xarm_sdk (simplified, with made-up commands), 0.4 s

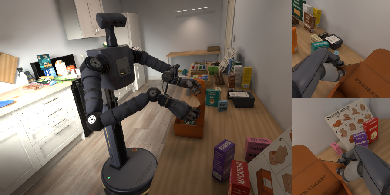R 660 -153 1027, 55 64 -54, 76 -64 1, 0, tips 15 38 123, 23 50 125, 4 51 125, -13 52 122, -27 49 109. L 605 103 1032, 77 -35 -53, -42 -91 -1, 0, tips 15 -41 124, 22 -53 125, 5 -54 125, -12 -54 122, -27 -51 109. Base. Camera 842 -834 1401, -52 77 -38, 85 52 -10
right.set_servo_cartesian([659.7, -153.2, 1027.4, 178.8, -57.3, 50.8])
right.set_gripper_position(0)
right.move_thumb(15.0, 38.5, 123.3)
right.move_index(23.3, 50.4, 124.9)
right.move_middle(4.3, 51.4, 124.6)
right.move_ring(-12.9, 52.3, 121.7)
right.move_little(-27.2, 48.6, 109.3)
left.set_servo_cartesian([604.6, 102.7, 1032.4, -179.4, -58.1, -25.4])
left.set_gripper_position(0)
left.move_thumb(14.8, -41.1, 124.0)
left.move_index(22.0, -53.1, 125.2)
left.move_middle(4.6, -53.8, 125.4)
left.move_ring(-12.2, -54.4, 121.8)
left.move_little(-27.2, -51.3, 109.5)
base.move(0.0, 0.0, 0.0)

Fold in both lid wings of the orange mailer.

right.set_servo_cartesian([654.0, -148.6, 1026.6, 179.1, -57.2, 40.9])
right.move_thumb(17.0, 61.9, 113.1)
right.move_index(19.3, 38.4, 118.9)
right.move_middle(4.9, 44.4, 121.3)
right.move_ring(-11.7, 47.7, 119.6)
right.move_little(-28.0, 49.2, 109.2)
left.set_servo_cartesian([594.2, 83.1, 1029.5, -179.6, -58.2, -17.8])
left.move_thumb(14.9, -40.0, 124.0)
left.move_index(21.7, -54.3, 125.4)
left.move_middle(4.5, -54.8, 125.4)
left.move_ring(-12.3, -55.2, 121.6)
left.move_little(-27.2, -52.3, 109.5)
